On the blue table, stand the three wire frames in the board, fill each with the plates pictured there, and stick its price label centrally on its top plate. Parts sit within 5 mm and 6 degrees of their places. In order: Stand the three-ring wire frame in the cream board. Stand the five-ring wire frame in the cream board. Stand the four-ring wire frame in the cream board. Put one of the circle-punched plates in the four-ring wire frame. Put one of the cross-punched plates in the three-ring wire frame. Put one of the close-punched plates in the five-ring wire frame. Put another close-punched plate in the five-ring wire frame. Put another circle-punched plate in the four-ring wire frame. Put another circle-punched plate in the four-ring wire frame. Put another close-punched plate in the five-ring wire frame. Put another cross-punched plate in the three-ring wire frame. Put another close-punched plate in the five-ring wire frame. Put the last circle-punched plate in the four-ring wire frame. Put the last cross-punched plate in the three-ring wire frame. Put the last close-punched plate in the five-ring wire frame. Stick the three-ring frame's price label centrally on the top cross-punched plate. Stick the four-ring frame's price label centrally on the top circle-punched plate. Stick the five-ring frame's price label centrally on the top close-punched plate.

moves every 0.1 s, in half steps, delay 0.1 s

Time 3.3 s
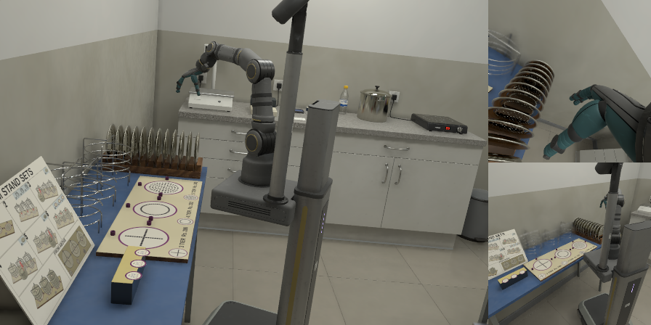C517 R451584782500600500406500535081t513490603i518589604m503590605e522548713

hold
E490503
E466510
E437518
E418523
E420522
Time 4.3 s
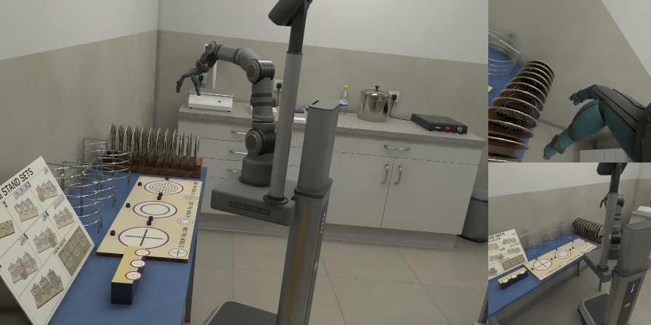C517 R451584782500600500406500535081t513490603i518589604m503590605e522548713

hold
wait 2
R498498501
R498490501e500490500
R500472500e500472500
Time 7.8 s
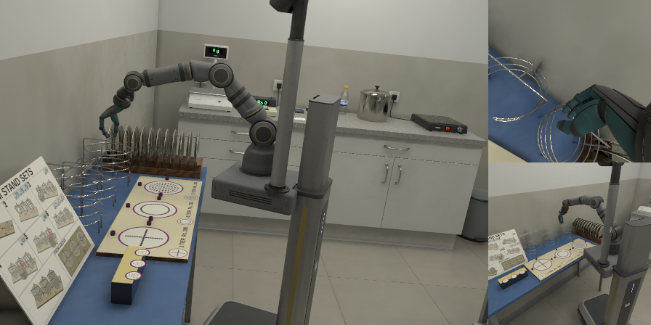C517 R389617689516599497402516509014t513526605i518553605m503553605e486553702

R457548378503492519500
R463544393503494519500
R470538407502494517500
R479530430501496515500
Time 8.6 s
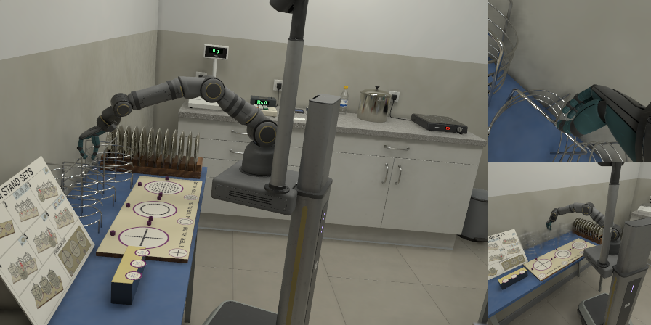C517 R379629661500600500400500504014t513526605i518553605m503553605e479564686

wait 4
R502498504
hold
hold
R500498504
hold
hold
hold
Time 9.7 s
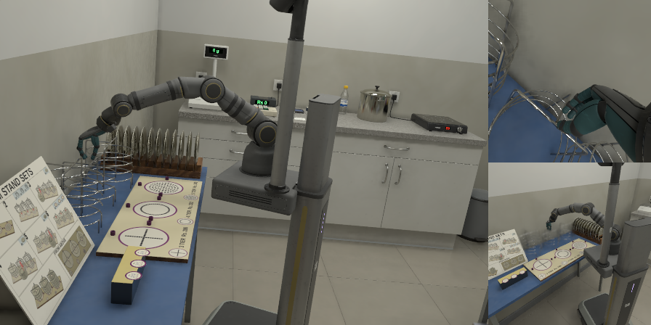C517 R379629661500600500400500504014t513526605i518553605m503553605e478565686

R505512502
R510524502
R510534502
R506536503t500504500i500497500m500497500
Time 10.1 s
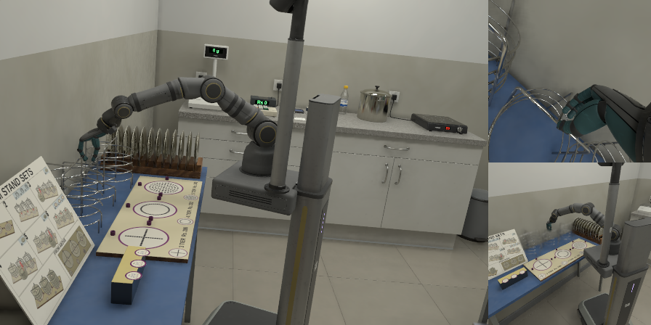C517 R380631661500600500400500504014t513526605i518553605m503553605e479564686

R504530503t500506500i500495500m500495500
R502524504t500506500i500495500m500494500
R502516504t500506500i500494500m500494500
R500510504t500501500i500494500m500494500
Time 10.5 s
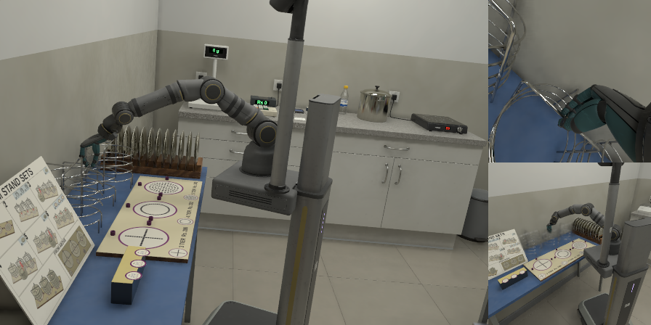C517 R381636661500600500400500503005t513531605i518548606m503548606e478565685

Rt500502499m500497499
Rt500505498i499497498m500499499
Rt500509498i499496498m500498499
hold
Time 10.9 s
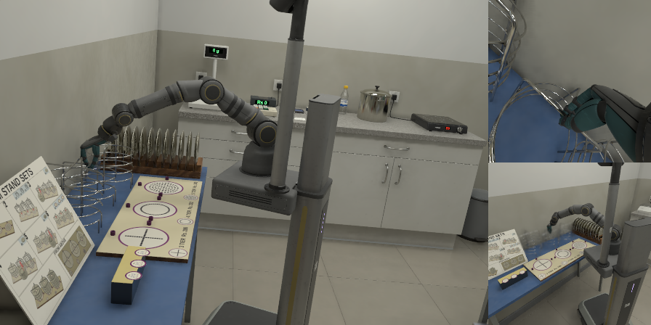C517 R381637661500600500400500503000t513533604i518543605m503544605e478566685

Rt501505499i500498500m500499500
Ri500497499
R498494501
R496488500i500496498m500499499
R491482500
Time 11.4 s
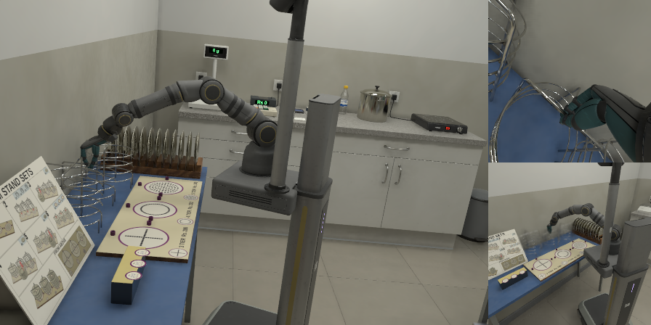C517 R381637661500600500400500504000t513535605i518544605m503543605e478566685

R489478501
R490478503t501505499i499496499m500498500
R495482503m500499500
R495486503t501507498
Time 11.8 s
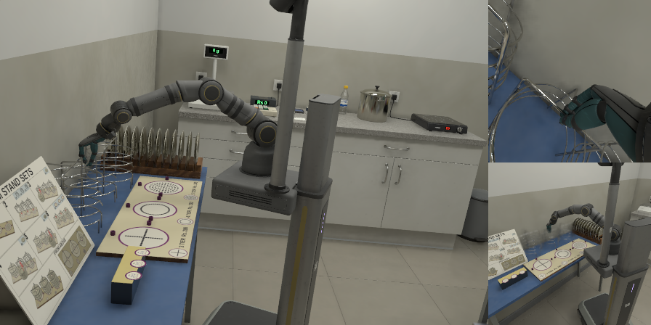C517 R379635661500600500400500504000t512534605i518543605m503543605e477566686

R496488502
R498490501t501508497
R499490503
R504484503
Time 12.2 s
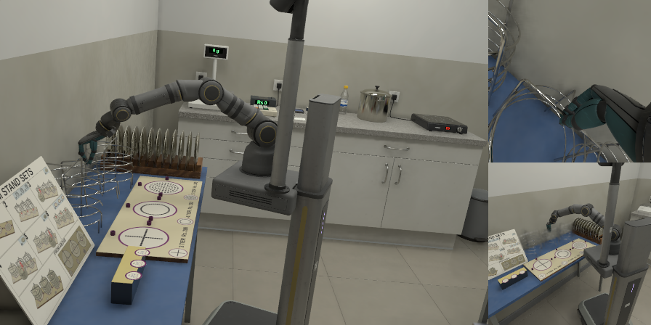C517 R379633661500600500400500504000t512534605i517543605m503543605e477566686

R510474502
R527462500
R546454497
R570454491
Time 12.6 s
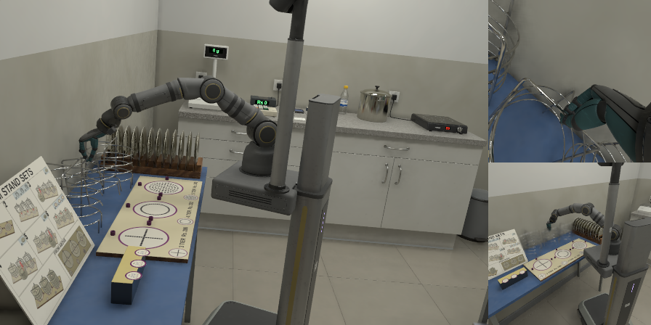C517 R380631661500600500400500504000t512535604i517544605m503543605e479564686

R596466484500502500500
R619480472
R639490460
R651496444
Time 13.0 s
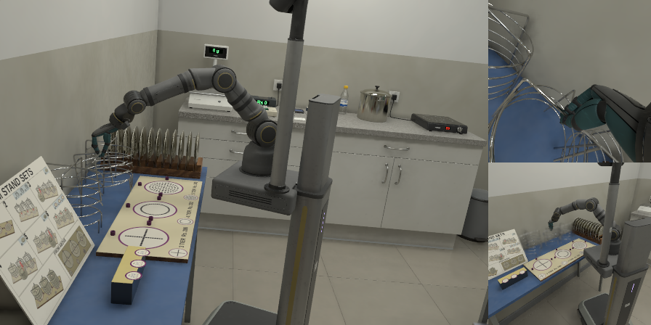C517 R393625658500600500400500504000t512535604i517544605m503543605e490553686

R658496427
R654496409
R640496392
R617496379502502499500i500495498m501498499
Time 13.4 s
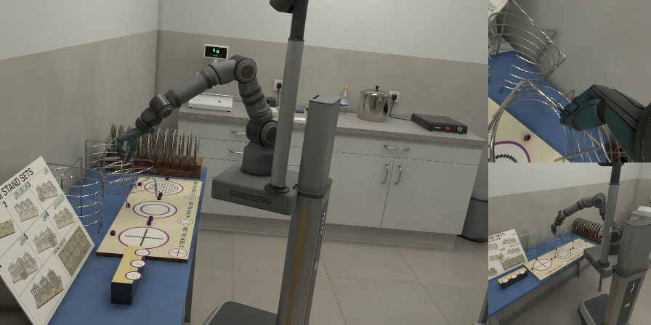C517 R417624647499600500400499504000t512535604i517544605m503543605e506543684

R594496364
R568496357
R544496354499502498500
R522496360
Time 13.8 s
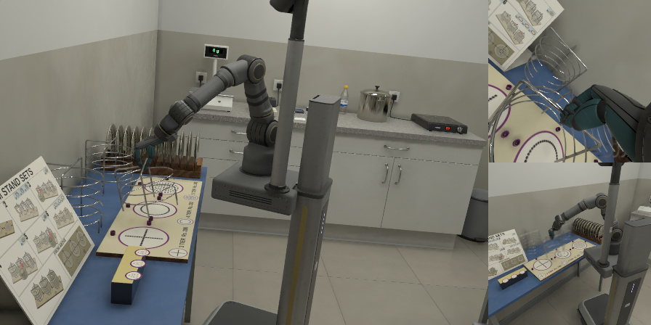C517 R434624627500600501400500505000t512535604i518543605m504543605e511544678

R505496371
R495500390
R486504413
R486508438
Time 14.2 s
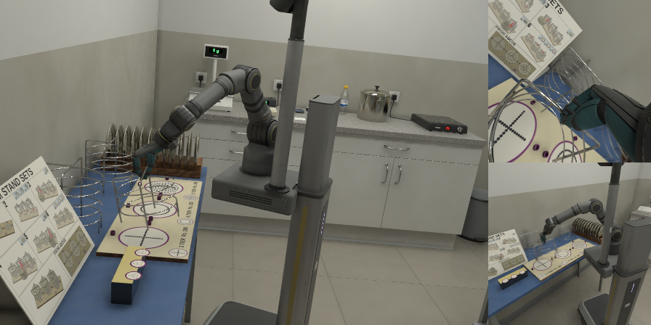C517 R436624605500600500400500506000t512535604i518543605m504543605e507552666

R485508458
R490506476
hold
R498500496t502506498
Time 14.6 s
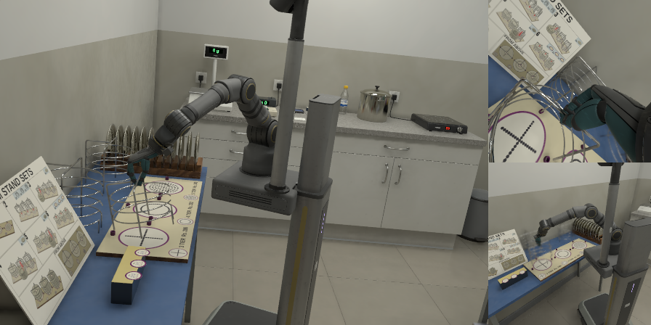C517 R434626596501600500400501506000t512535604i518543605m504543605e504559660

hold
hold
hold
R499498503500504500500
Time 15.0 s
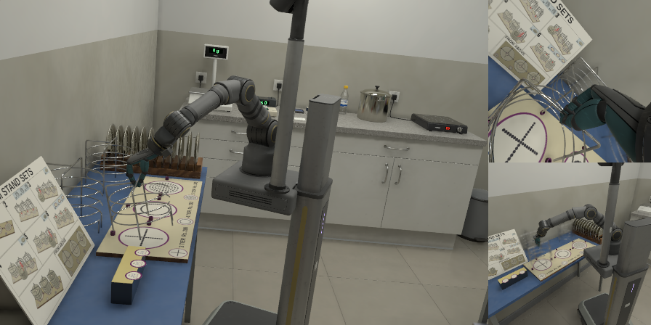C517 R434626595500600500400500506000t513535604i518543605m504543605e504559659

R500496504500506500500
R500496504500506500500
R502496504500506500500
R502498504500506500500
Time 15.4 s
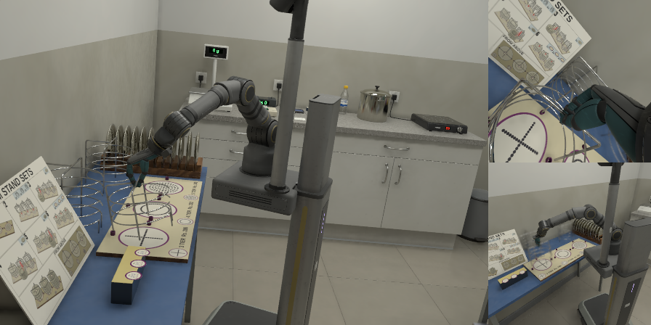C517 R434626595500600500400500508000t513535604i518543605m504543605e504560659

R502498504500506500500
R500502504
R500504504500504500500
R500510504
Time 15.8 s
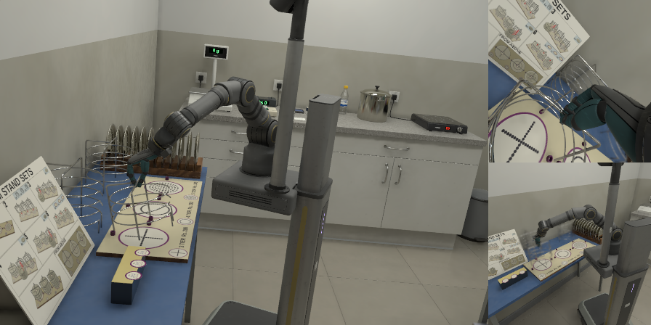C517 R434626595500600500401500511000t513535604i518543605m504543605e504560659

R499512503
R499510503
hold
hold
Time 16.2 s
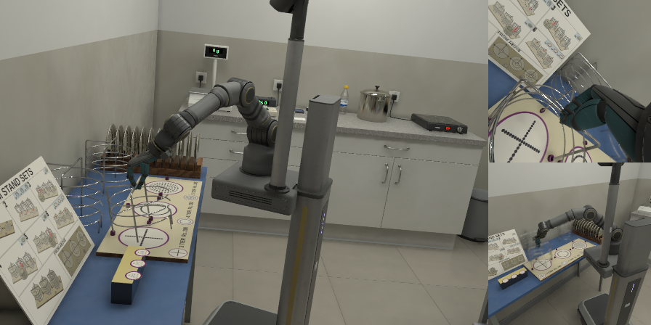C517 R434628595500600500401500512000t513535604i518543605m504543605e504561658

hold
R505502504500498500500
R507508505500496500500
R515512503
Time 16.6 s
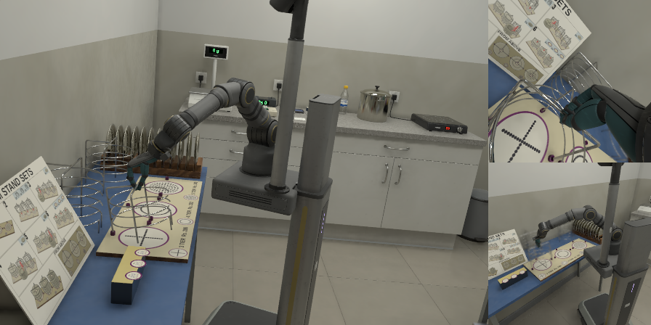C517 R434629596500600500401500512000t513535604i518543605m504543605e504561658

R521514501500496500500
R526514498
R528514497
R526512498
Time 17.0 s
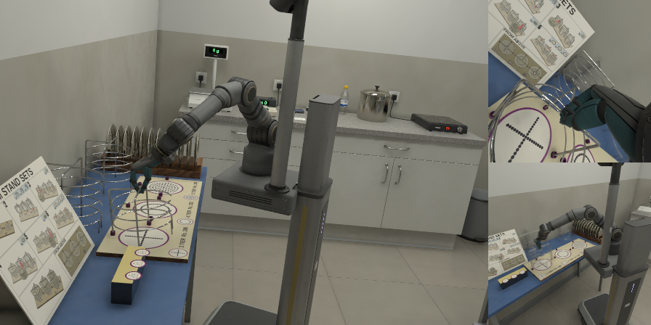C517 R437631595500600500400500510000t513535604i518543605m504543605e505560658

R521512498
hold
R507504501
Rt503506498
